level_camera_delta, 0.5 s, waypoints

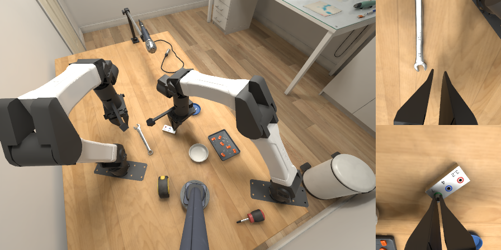R -58 599 362, -1 100 2, -66 -2 75, 6. L -250 546 336, 1 100 1, -91 2 -40, 16. Camera 631, 0 85 53, 100 0 0

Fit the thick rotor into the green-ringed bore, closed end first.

R501500500501500500515 L500500500500500500500
